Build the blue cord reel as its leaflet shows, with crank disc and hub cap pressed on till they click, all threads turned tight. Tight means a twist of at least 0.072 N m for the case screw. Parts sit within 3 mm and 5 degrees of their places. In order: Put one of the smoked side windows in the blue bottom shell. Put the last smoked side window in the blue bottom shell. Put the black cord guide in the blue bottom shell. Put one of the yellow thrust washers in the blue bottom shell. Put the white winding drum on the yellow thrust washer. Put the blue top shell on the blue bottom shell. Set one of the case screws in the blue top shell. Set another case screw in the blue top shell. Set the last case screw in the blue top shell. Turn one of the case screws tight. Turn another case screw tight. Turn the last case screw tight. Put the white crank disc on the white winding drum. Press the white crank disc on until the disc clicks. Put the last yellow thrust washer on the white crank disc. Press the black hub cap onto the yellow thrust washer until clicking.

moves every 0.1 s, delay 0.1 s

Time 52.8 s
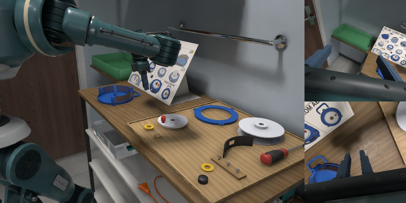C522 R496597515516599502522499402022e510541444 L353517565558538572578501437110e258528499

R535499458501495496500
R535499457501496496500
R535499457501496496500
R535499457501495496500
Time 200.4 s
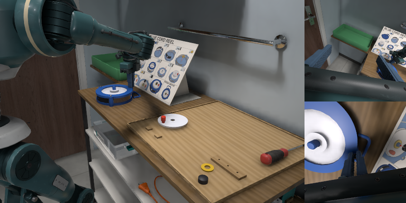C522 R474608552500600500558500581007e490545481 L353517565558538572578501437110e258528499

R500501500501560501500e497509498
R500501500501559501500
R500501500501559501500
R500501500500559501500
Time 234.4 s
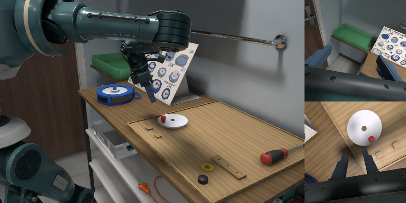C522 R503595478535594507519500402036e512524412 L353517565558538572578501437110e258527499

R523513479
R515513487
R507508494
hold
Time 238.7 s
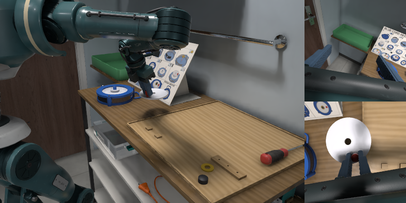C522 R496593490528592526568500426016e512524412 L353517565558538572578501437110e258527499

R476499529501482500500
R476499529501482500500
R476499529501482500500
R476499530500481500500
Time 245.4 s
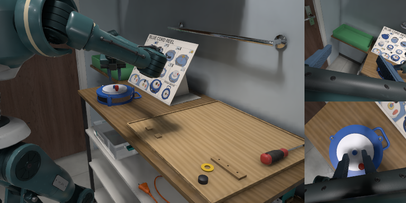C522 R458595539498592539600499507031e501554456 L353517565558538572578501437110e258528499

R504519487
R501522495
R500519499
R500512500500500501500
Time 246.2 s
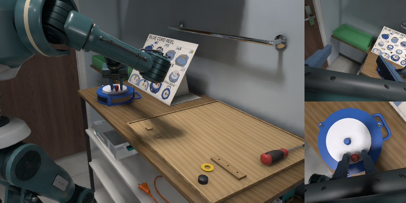C522 R460604534497592538600500507031e502556451 L353517565558538572578501437110e258528499

hold
hold
hold
hold
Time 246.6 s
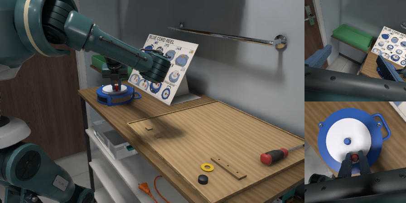C522 R460604534497592538600500507017e502556451 L353517565558538572578501437110e258528499

hold
R500498500
R500496500
R500495501
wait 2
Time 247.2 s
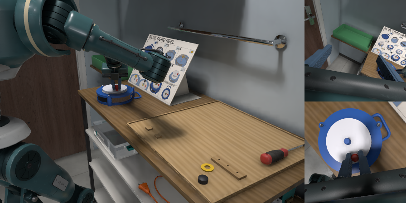C522 R460603534497593538600500507016e502556452 L353517565558538572578501437110e258528499

hold
R500501500
R500503500501500500515
hold
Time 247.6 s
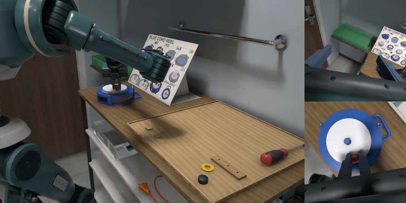C522 R460603534497592538600500507018e502556452 L353517565558538572578501437110e258528499

R500502499
hold
hold
hold
R500492500
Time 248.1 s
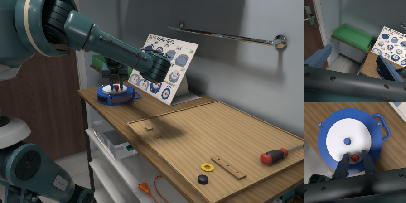C522 R460604534497592539600500507031e502556451 L353517565558538572578501437110e258528499

R500483499499501500523
R503477496499502500500
R506477490499504500500
R515484478498510500500e511486484
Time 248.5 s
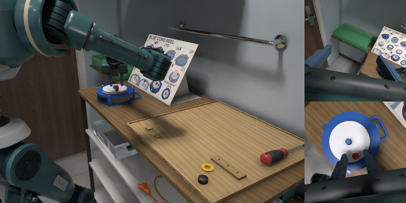C522 R460598533498592538600500506043e503554452 L353517565558538572578501437110e258528499

R522493467497515500500
R526500460496517501500
R527502457496518501500
R528503456496519501500
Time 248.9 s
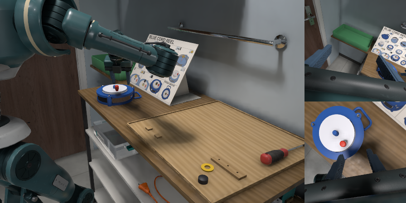C522 R468594521504594535599500487054e508549442 L353517565558538572578501437110e258527499

R527504456496519502500
R527504457496519502500
R527503457496518502500
R527503457496518502500
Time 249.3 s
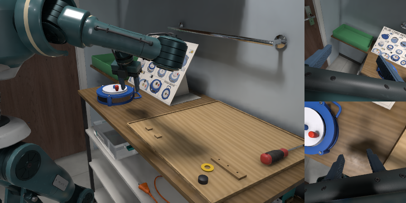C522 R480595502512595527592500460054e512538424 L353517565558538572578501437110e258527499

R527503457496519503500
R526503457496519503500
R526503456496518503500
R526503456496518503500
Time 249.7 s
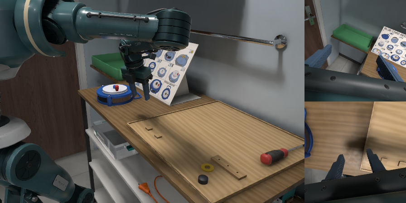C522 R491596484515597519577500437054e512521409 L353517565558538572578501437110e258527499

R526503456497519503500e485461475
R527503456497519503500
R527503456497518503500
R526503456497518504500
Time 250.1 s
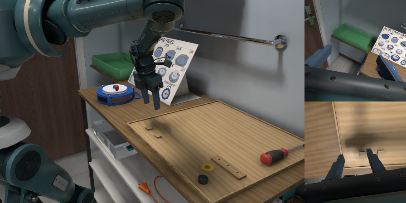C522 R502597466515598510557500418054e506503398 L353517565558538572578501437110e258528499

R525503456498519504500
R526503456498519504500
R526503456498518504500
R525503456498518503500
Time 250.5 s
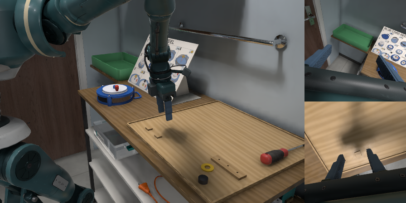C522 R513598448511599504533500405054e499492393 L353517565558538572578501437110e258528499

R525503456499519503500
R525503457499519504500e491497489
R525503457499518504500e493501488
R525503457499518504500e494504488
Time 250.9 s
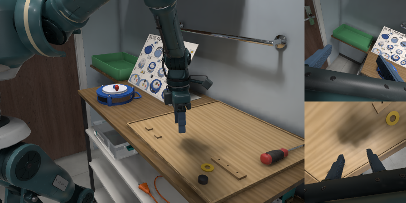C522 R523599429506600501505500400054e494487389 L353517565558538572578501437110e258528499

R525504456499517503500
R524509459500514503500
R521513465500510502500
R516515474500506501500
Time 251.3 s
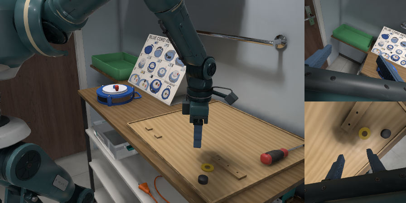C522 R535601410501600500479500402054e493492384 L353517565558538572578501437110e258527499

R511513483499502500500
R505508492
hold
hold
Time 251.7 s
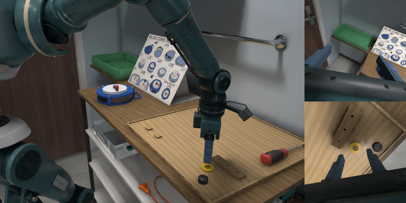C522 R539606404500600500476500403054e495495384 L353517565558538572578501437110e258527499

R500499500
hold
R500500500
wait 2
R500506500
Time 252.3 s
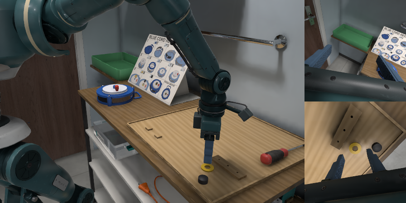C522 R539606404500600500476500403054e495495384 L353517565558538572578501437110e258527499

R500513500500500500492
R501519500
R501521500
R501518501
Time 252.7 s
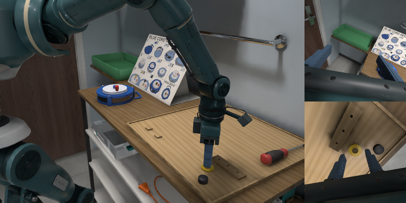C522 R539611404500600500476500403046e497498386 L353517565558538572578501437110e258527499

R500513500
R500507500
R500503500
hold
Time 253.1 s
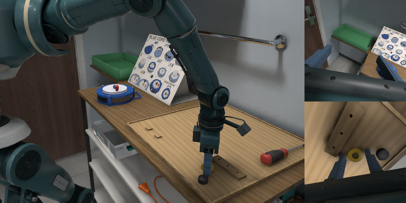C522 R539616404500600500476500403046e499501388 L353517565558538572578501437110e258527499

R500502500500500500460
R500502500500500500460
R500502500500500500460
R500502500500500500464
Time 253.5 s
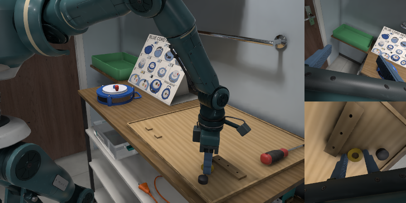C522 R539616404500600500476500403036e499501387 L353517565558538572578501437110e258527499

hold
R500498501e497500496
R500492501
R501484499
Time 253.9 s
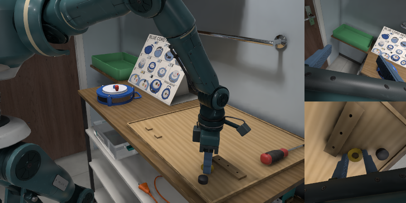C522 R539616404500600500476500403034e499501387 L353517565558538572578501437110e258527499

R500480499
R500482499
R500486500
R500492500
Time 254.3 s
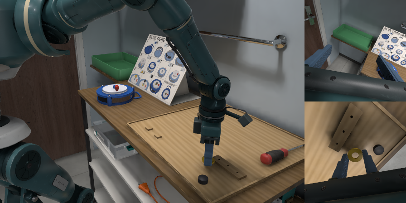C522 R539609404500600500476500403034e496497384 L353517565558538572578501437110e258527499

hold
hold
hold
R498494504500498500500
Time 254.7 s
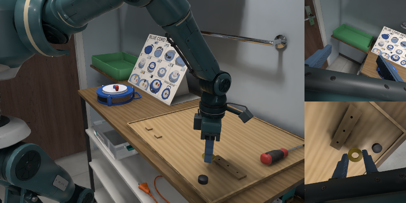C522 R539607404500600500476500403034e495496384 L353517565558538572578501437110e258527499

R495486509500494500500
R490479518500489500500
R484476527500486500500
R479479537501484500500
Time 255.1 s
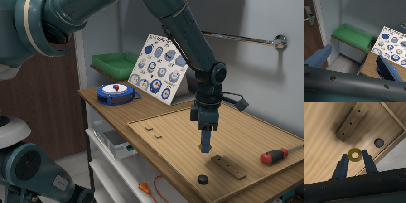C522 R535599411500600500490500401034e492490384 L353517565558538572578501437110e258527499

R475485542501484501500e498491504
R473491546500486501500e504497506
R473496548500487501500 Le501502501
R473499547501487500500
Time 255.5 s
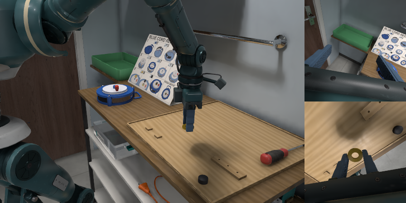C522 R525594427500600499509499400034e492488385 L353517565558538572578501437110e258527499

R472500547501486500500
R472499547501485500500
R472499548501485501500
R473500547500485501500
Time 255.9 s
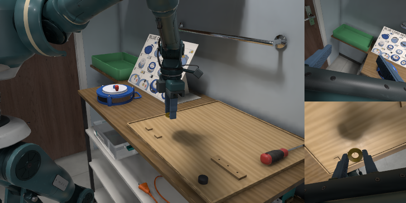C522 R512594449500600500533500406034e500493392 L353517565558538572578501437110e258528499

R473500547500485500500
R472500546501485500500
R472499546501486500500
R472499547501486500500
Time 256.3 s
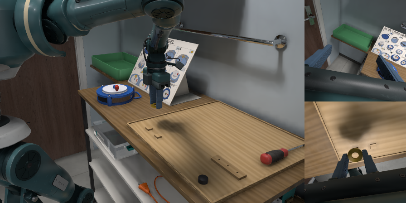C522 R500594468500600499553500415034e508508402 L353517565558538572578501437110e258528499

R472500548500485500500
R473500547500485500500
R472500546500485500500
R471499547500485500500
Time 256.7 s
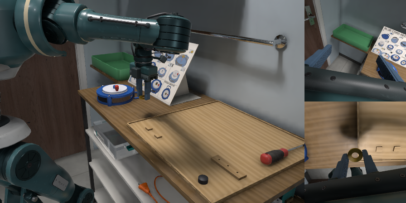C522 R490594485499600499568500427034e512526413 L353517565558538572578501437110e258528499

R472499547500485500500
R472500547500485500500
R472500546501485499500
R471499546501485499500
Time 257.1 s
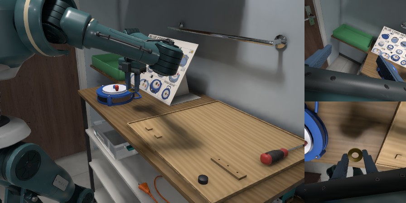C522 R477594507499600499584500446034e508548441 L353517565558538572578501437110e258528499

R471499546500485500500
R472500547500485500500
R473500546501485499500
R473499545501485499500
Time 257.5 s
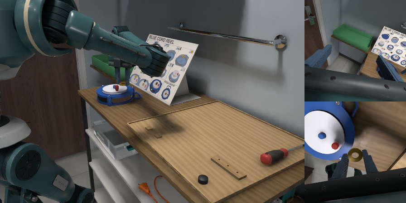C522 R467594525499600498593500463034e501553458 L353517565558538572578501437110e258528499

R475500542501486500500
R479505534500489500500
R486510524500492500500
R493514513501496500500
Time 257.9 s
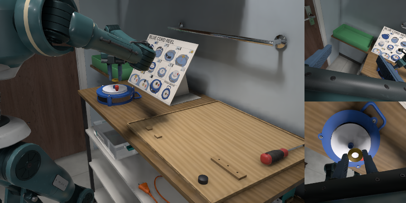C522 R456596542500600498598500482034e488553477 L353517565558538572578501437110e258528499

R498516505
R499512500
hold
hold
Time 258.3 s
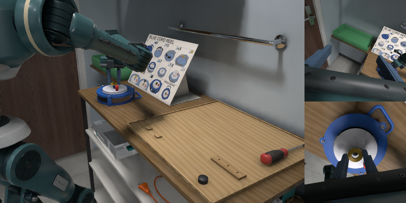C522 R456601543500600499599500483034e487554477 L353517565558538572578501437110e259528499

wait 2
R501503500499500500500
R500506500
R500508500499499500500
R500508500
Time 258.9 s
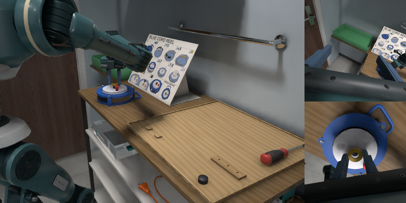C522 R456602543500600498599500483034e487555477 L353517565558538572578501437110e258528499

R500508500
R500507500
R500504500
hold
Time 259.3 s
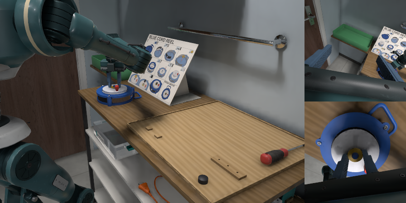C522 R456605543500600498599500484034e487556477 L353517565558538572578501437110e258528499

hold
R500500500500500500515
hold
hold
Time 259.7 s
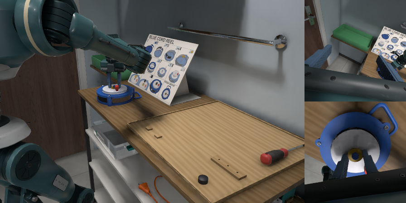C522 R456606543500600498599500484039e486556477 L353517565558538572578501437110e258528499

hold
hold
hold
R500492500
R501483498500501500495
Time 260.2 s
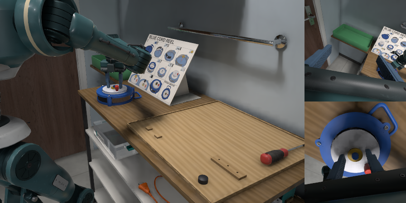C522 R456605543500600497599500484049e486556477 L353517565558538572578501437110e258528499

R504477492501504500500
R508478484502507500500
R515484471502511500500
R521492459503514500500
